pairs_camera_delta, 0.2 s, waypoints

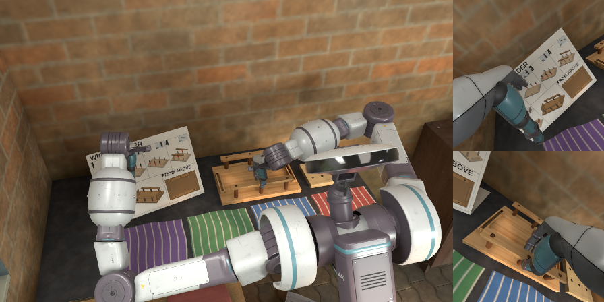R 142 122 1688, 3 77 64, -22 -62 75, 21, tips 22 35 153, 30 77 154, 6 77 154. L -355 75 1513, 1 77 63, 22 62 -76, 119, tips 21 14 152, 30 -130 154, 6 -130 154. Base. Camera 1261, -1 -77 -63

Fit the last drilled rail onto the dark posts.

R: position x=+0 y=+3 z=+3 grip=-15 thumb thumb_x=+2 thumb_y=+15 thumb_z=-4 index index_x=+0 index_y=-9 index_z=-3 middle middle_x=+0 middle_y=-5 middle_z=-2 | L: position x=+0 y=+0 z=+0
